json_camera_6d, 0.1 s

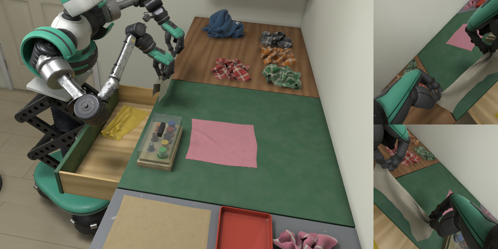R -91 -193 1335, -5 79 61, 100 1 6, 0, tips 14 34 124, 24 45 124, 7 47 124, -10 43 56, -22 42 51. L -57 -319 1475, -4 80 60, -93 -25 27, 0, tips 17 -43 122, 26 -53 126, 6 -51 123, -10 -42 56, -22 -42 51. Base. Camera 1643, 5 -79 -60
{"right": {"position": [-0.091, -0.193, 1.335], "rotation": [-0.037, -0.611, 0.791, 0.998, 0.014, 0.057], "gripper": 0.000, "thumb": [0.014, 0.034, 0.124], "index": [0.024, 0.045, 0.124], "middle": [0.007, 0.047, 0.124], "ring": [-0.010, 0.043, 0.056], "little": [-0.022, 0.042, 0.051]}, "left": {"position": [-0.057, -0.319, 1.475], "rotation": [-0.369, 0.550, -0.749, -0.928, -0.254, 0.271], "gripper": 0.000, "thumb": [0.017, -0.043, 0.122], "index": [0.026, -0.053, 0.126], "middle": [0.006, -0.051, 0.123], "ring": [-0.010, -0.042, 0.056], "little": [-0.022, -0.042, 0.051]}, "base": [0.000, 0.000, 0.000]}

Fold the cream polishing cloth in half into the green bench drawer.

{"right": {"position": [-0.092, -0.193, 1.336], "rotation": [-0.038, -0.612, 0.790, 0.998, 0.016, 0.061], "gripper": 0.000, "thumb": [0.018, 0.062, 0.112], "index": [0.019, 0.034, 0.118], "middle": [0.004, 0.036, 0.117], "ring": [-0.010, 0.043, 0.056], "little": [-0.021, 0.041, 0.052]}, "left": {"position": [-0.058, -0.319, 1.476], "rotation": [-0.370, 0.550, -0.749, -0.928, -0.257, 0.270], "gripper": 0.000, "thumb": [0.018, -0.065, 0.112], "index": [0.020, -0.037, 0.119], "middle": [0.005, -0.044, 0.119], "ring": [-0.011, -0.043, 0.056], "little": [-0.021, -0.042, 0.051]}, "base": [0.000, 0.000, 0.000]}
